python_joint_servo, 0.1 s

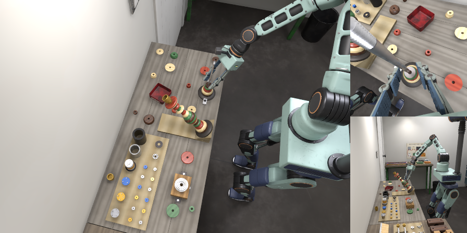R joints 91 54 53 122 -24 22 -69, 417 -198 109, 40 34 -85, 63 -78 -1, 42. Torso joints 403. Base. Camera 443 466 1077, 9 -42 -91, -97 -23 1
arm.servo_j([1.591, 0.945, 0.928, 2.131, -0.427, 0.375, -1.197])
arm.gripper.move(0.042)
torso.move(0.403)
base.move(0.000, 0.000, 0.000)

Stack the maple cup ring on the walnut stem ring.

arm.servo_j([1.630, 0.930, 1.029, 2.092, -0.405, 0.519, -1.249])
arm.gripper.move(0.054)
